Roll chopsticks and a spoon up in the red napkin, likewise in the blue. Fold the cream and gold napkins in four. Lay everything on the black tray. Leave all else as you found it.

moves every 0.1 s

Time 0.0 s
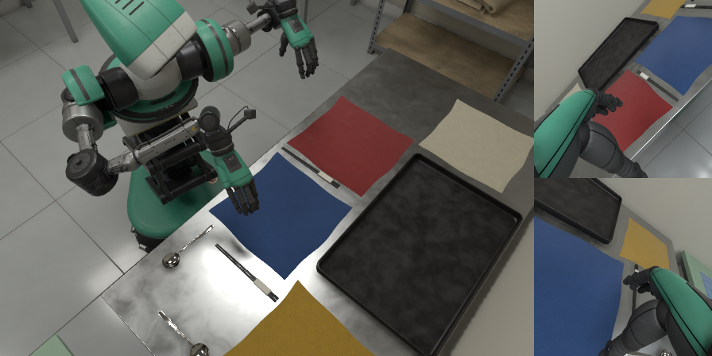C554 R485725400500600500555500417096t515488623i521606624m504606625r487607622l472604602e392705401 L521702499499600500444500583096t515512623i521394624m504394625r487393622l472396602e511712581

Lm500501500r500501500
R494501497500499500500t500503501i500498501m500499500r500497500l500498501 L503503492500504500500t500497501i500502501r500503500l500502501
R485502491500497500500t500512503i500494502m500496500r500495500l500496502 L509508480500510500500t500488503i500506502m500503501r500505500l500504502e509501491
R479504487500496500500t500504501i500496501m500495500l500497501 L512511472500515500500t500496501i500504501m500505500r500504500l500503502e511499487
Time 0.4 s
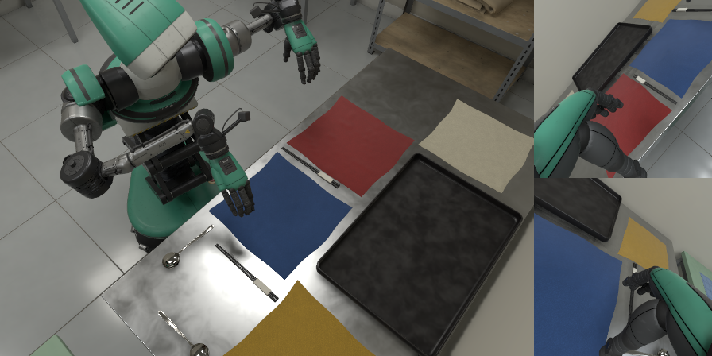C554 R481726397500600500558500418093t515495625i521602626m504604625r488603622l472601604e389706399 L524704494499600500453500588093t515505625i521398625m504396626r488397622l472399604e512712580

R479505487500496500500t500505501i500496501m500498500r500495500l500497502 L513511470500516500500t500494501i500505501m500503500r500505500l500503502e511498488
R479504488500496500500t500514502i500491501m500496500 L512512471500515500500t500485502i500509502m500505500e510497488
R480503489500496500500t500501500i500502499m500495500r500497500l500501500 L512512473499515499500t500499500i500498499m500503500r500503500l500501500e509497488
R481504489500497500500t500499499i500505498m500495500r500496500l500497501 L512512473499515499500t500501499i500494498m500504500r500504500l500503501
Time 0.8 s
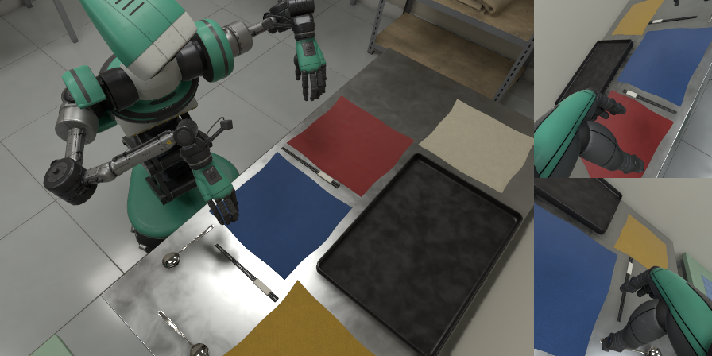C554 R472728392500600500562500422080t515501626i521593628m504598625r488598622l472600605e378709396 L529709481500600500474500597079t515499626i521407628m504401626r488402622l472402606e517710574

R482505489500497500500i500507497m500495500l500496502 L511512474499514500500t500505498i500493498m500504500l500503501
R482505490500497500500t500500499i500499498m500495500r500495500l500498501 L510512474499514500500t500500499i500501498m500504500r500505500l500502501
R483505491500497500500t500502499m500495500 L510512475500514500500t500498499m500505500
R484505491500497500500t500503500i500497498m500495500r500495500l501496502 L509513476500513500500t500496500i500503498m500505500r500505500l500501501
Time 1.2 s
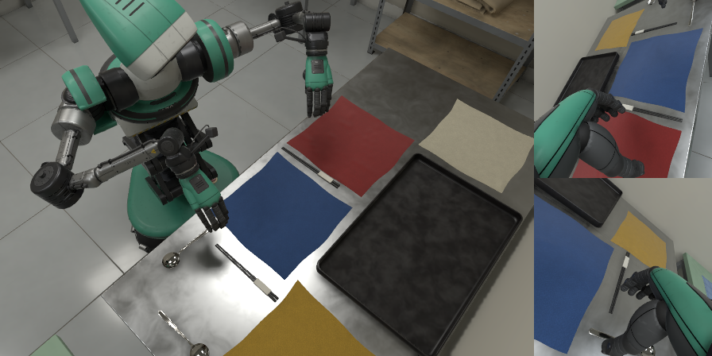C554 R465730388500600500566499425077t515500624i521592626m504592625r488593622l472596606e369712395 L534715470500600501495499600077t515499624i521408626m504407626r488407622l473406608e521708567

R485506490500497501500t500504500i500500499m500496500l500495502 L509513477499513500500t500496500i500500499m500505500
R486505491500497501500t500505500i500497500m500495500r500495500l500496502 L508513478499513500500t500495500i500503500m500505500r500505500l500504501
R488505492500498500500i500496500l500497501e484501501 L508513479499513500500t500496500i500504500m500504500l500503501e507492484
R488506493500498500500t500504500i500496500m500495500r500495500l500494501 L507513479500513499500t500496500i500504500m500505500r500505500l500504501
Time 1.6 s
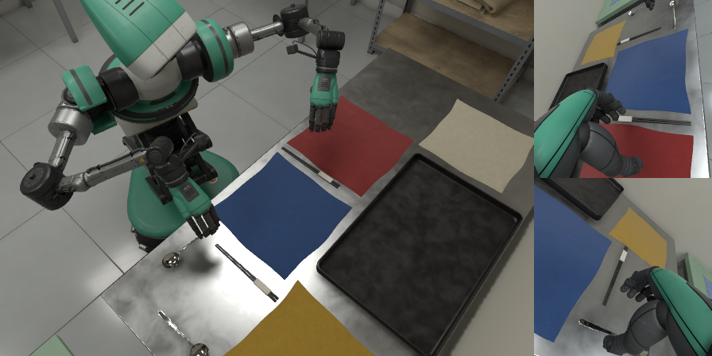C554 R459733384500600500569500427067t515505624i521589626m504587625r488587622l473590609e362713396 L538721460500600500515500599067t515494624i521411626m504413626r488413622l473411609e525706560

R489506494500498500500t500504500i500496500r500496500l500495501 L506512480499512499500t500496500i500504500m500504500r500504500l500504500
R490506494t500504500i500496500m500495500r500495500l500498500 L505515481500512500500t500496500i500504500m500505500r500505500l500505500
R491505494500498500500t500504500i500496500l500502499 L506514482500512500500t500496500i500504500m500504500
R492506494t500504500i500496500m500495500r500496500l499503498 L505514482499512500500t500496500i500504500m500505500r500504500l500504500e506495482
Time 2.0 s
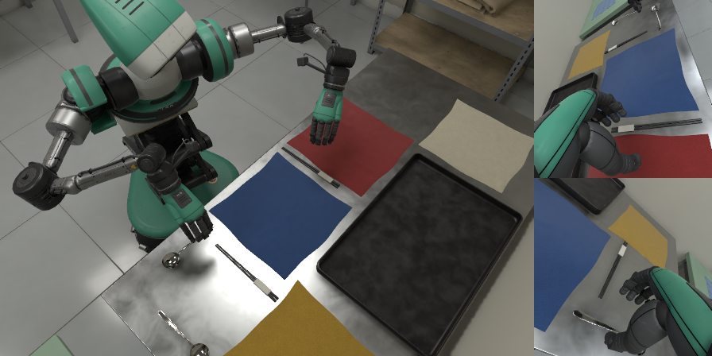C554 R455736381500600500571500429058t515510624i521584626m504581625r488582622l474582611e356715396 L540727452500600500533500594057t515489624i521416626m504418626r488418622l473416609e528704551

R492507495500499500500t500504500i500496500r500496500l499503498 L504514482499511500500t500496500i500504500r500504500e505494482
R492507495500499500500t500504500i500495500m500496500r500495500l499497498 L504513483500511500500t500496500i500505500m500505500r500505500l500504500e504494480
R492507495500498500500t500504500i500495500m500496500l499506498 L504514484500511500500t500496500i500505500l500503500e504493480
R493507496t500504500i500495500m500495500r500496500l499509498 L504515484500511500500t500496500i500505500m500505500r500504500l500505500
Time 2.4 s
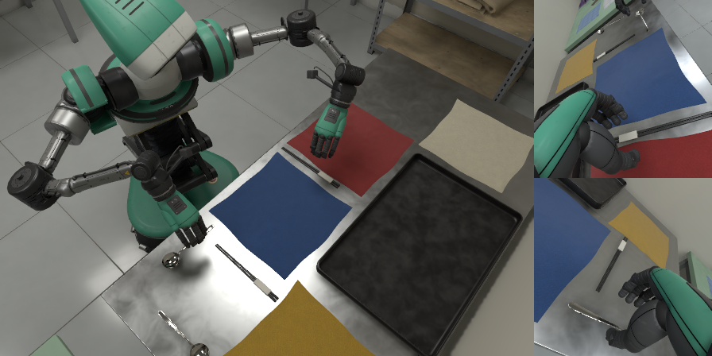C554 R451739379500600500572500431047t515515624i521578626m504576625r488577622l473585610e352716397 L542734445500600500548500587046t515485624i521422626m504424626r488423622l473421609e529701543

R494507496500499500500t500504500i500495500r500496500 L503515484499510500500t500496500i500505500r500504500
R494507496500499500500t500504500i500495500m500496500r500495500 L502515485499510500500t500496500i500505500m500504500r500505500l500505500
R495508496t500504500i500495500m500497500 L502515486500510500500t500496500i500505500m500504500e501497479
R496508497500499500500t500504500i501495500m500495500r500496500 L501516487500510500500t500496500i500506500m500505500r500504500l500504500e500497480
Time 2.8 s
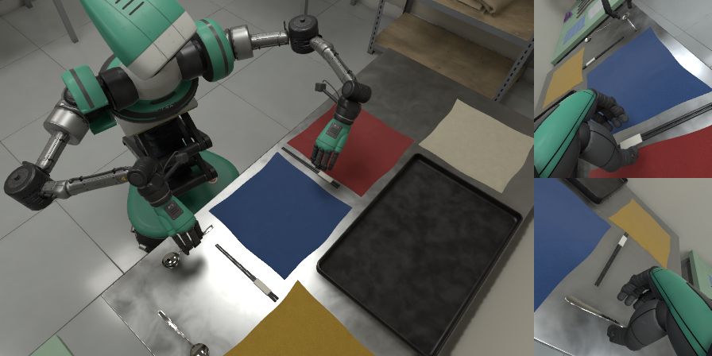C554 R449743377500600500573500432037t515519625i521571626m504571625r488572622l472591609e349718398 L543741438500600500561500579036t515480624i521429626m504429626r488429622l473427609e530700533

R496508498t500504500 L501515488500510500500t500496500
R498505499t500504500i500498500m500498500 L501511492500507500500i500502500m500501500
R499503500i500498500m500499500l500499500 L500505496t500492498i500505499m500502499
Rt500508498i500495499m500498499 Lt500498500i501500500m499500500
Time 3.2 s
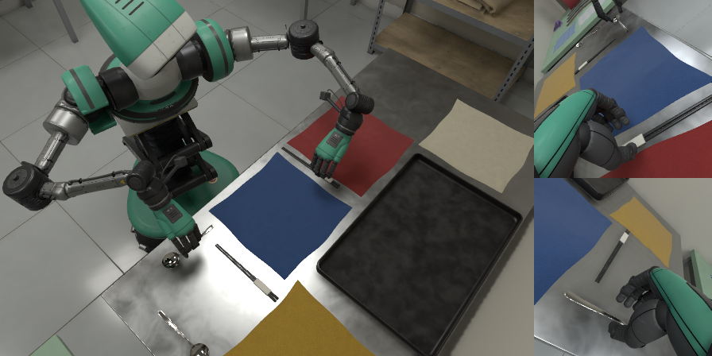C554 R448745377500600500573500432029t515524624i521568626m504568625r488569622l472590609e347718398 L543745435500600500568500574025t515474624i521434625m504432625r488431622l473429609e530701527

Rt500502500i500500499m499500500l500497500
R500499500i500501500m500501500l500482501 Lm500499500
Li500499500
R500500500i500501500r500499500l501500500 L500500500
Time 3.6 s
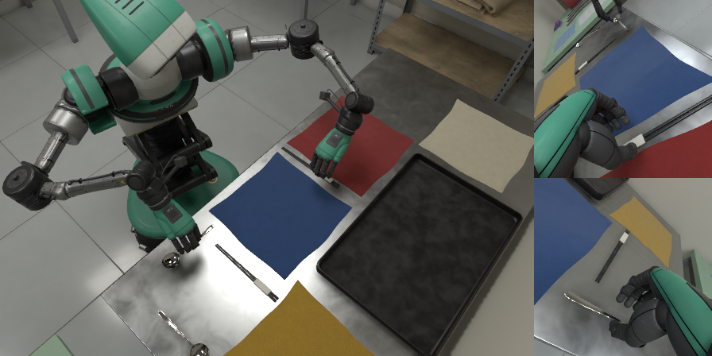C554 R448745377500600500573500432028t515525624i521568625m504568625r488569622l472574610e347718398 L543745435500600500568500574028t515475624i521432625m504431625r488431622l473429609e530701527

R500503500m500499500l500496499 L500503500
R500505501m499500500l500497499 L500506500t500499500m500501500r500501500l500501500
R500507501t500505499i500498500m500499500l500493499 L500508500
R500507500t500502500i500499500m500499500r500499500l500499500 L500508500
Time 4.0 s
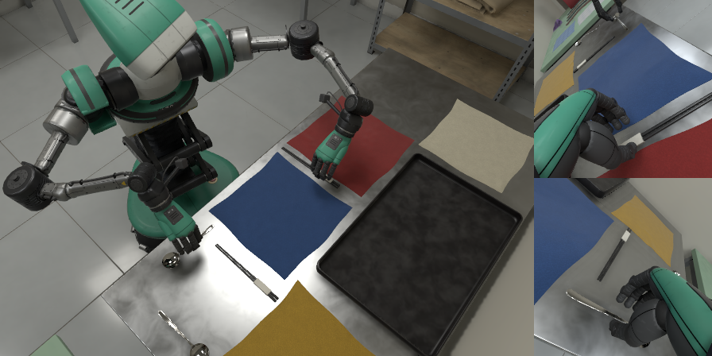C554 R448747377500600500573500432025t515527624i521567625m504568625r488568622l472571609e347719398 L544747435500600500567500574027t515474624i521432625m504432625r488432622l472429609e530701527

R500507500t500504499l500497500 L499508499
R499506500t500508498i500497499m500498499r500499500 L499508499i500501500
R499507500t500501500i500501500m500499500 L500508500
R500507500t500503499i500499500m500499500r500499500l500499500 L500508500
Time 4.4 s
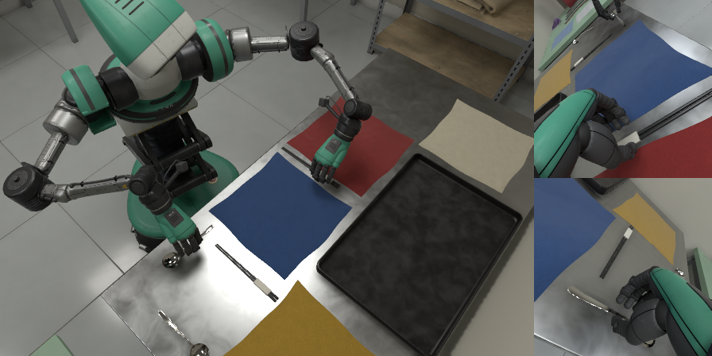C554 R448750377500600500573500432020t515532623i521566625m504566625r488567622l472569609e347720399 L543751435500600500567500574027t515474624i521433625m504432625r488432622l472429609e530702527

R500507500t500496501i500502501m500501501 L500508499e500499498
R500506501t500503499i500498500m500499500 L500507499e499497500
Rt500496501i500499500 L500503500e500499500
Ri500499500m500499500 Le500499500
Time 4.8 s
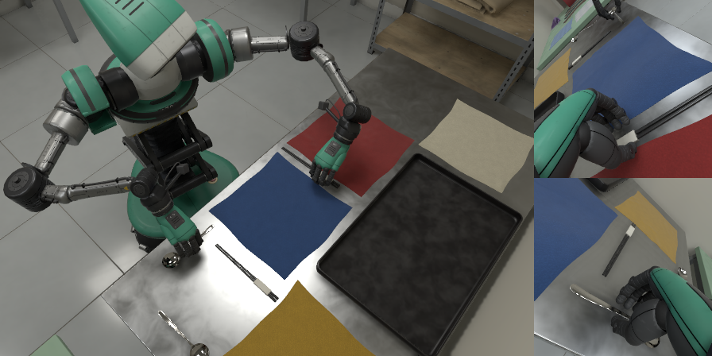C554 R448753377500600500573500432020t515531624i521566625m504566625r488567622l472569609e346721399 L543754434500600500568500574027t515474624i521433625m504432625r488432622l472429609e530702527

hold
hold
L500501500
L501502500
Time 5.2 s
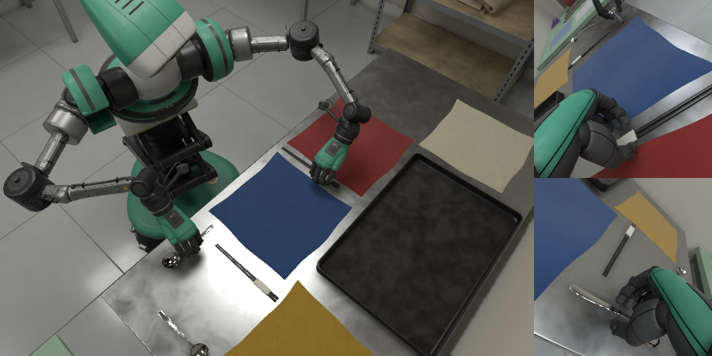C554 R448752377500600500573500432022t515528624i521566625m504566625r488567622l472569609e346721399 L544754434500600500568500574027t515474624i521433625m504432625r488432622l472429609e530702527

R500500500
L501501501
hold
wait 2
R499500500 L500501500
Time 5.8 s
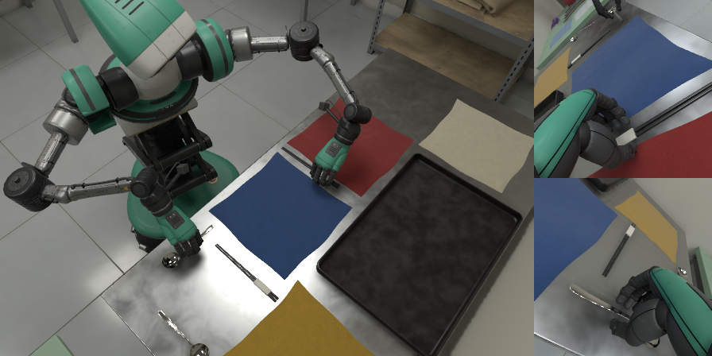C554 R448753377500600500573500432022t515528624i521566625m504566625r488567622l472569609e346721399 L544754435500600500568500574027t515474624i521433625m504432625r488432622l472429609e530702527

R499501500t500502500i500498500m500498500r500497500l500497500 Lt500497500i500503500m500502500r500503500l500503500
Rt500503500i500499500m500499500 Li500502500m500501500r500506500l500506500
Rt500507498i500497499m500498499 Lt500492498i500504499m500502499r500506500l500506500
Rt499500500i500501500m500499500 Lt501488497i500506498m500503499r500505500l500505500
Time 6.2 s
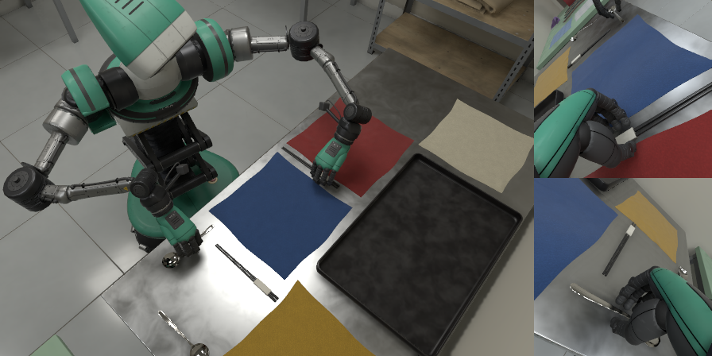C554 R448753377500600500573500432017t515532624i521564625m504564625r488564622l472566609e346721399 L544755435500600500567500574021t515471624i521435625m504434625r488437622l472435609e530702526

Rt500503500i500499500m500499500r500498500l501498500 L499501500t500493498i500503499m500502499
Rt500498501i500500501 Lt500494498i499503499m500502500
Ri500501500l500498500
Rt500504499i500498500m500498500 Li500504499r500502499
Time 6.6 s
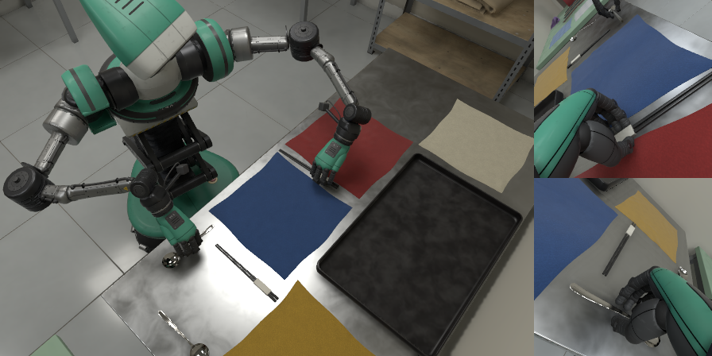C554 R448753377500600500573500432017t515532624i521564625m504563625r488562622l473564609e346721399 L544755435500600500568500574014t516466623i521437624m504436624r488439622l472437609e530702527

Rt500499500i500499500m500501500 Lt500494499m500501500l500501500
Rt500503499i500498500m500499500
Rt500499501m500498500r500498500l500498500 Lm500501500r500501500
Rm500501500 Lt500493498i500505499
Rt500503500i500498500m500499500 Lm500502500l500501500
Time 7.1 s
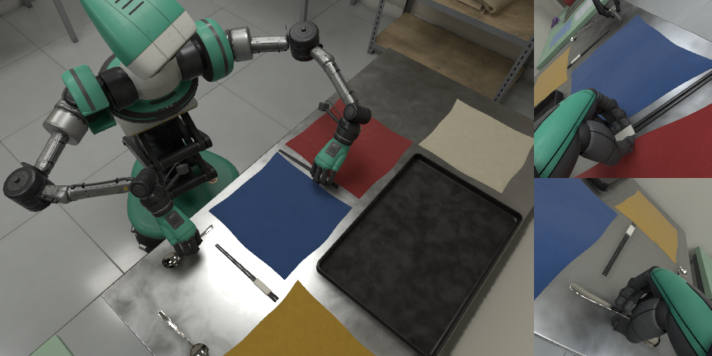C554 R448753377500600500573500432014t515533624i521562625m504562625r488560622l472562609e346721399 L544755435500600500568500574013t516466623i521437625m504437625r488439622l472438609e530702527

Rt500502500i500497500m500497500
Rt500503499i500499500m500498500
Rt500500501i500499500m500499500
Rt500501500r500497500l500498500
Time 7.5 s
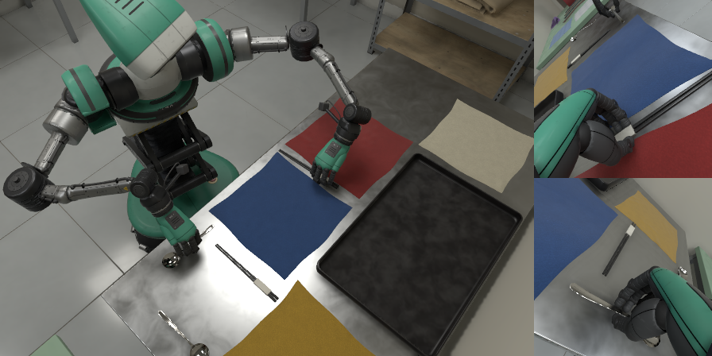C554 R448753377500600500573500432010t515535624i521560625m504560625r488560621l472562609e346721399 L544755435500600500568500574013t516466623i521437625m504437625r488439622l472439609e530702527

Rt500506498i500497499m500499499
Rt500502500i500497500m500497500
Rt500502500i500499500m500499500
Rt500504499i500499500r500498500l500497500
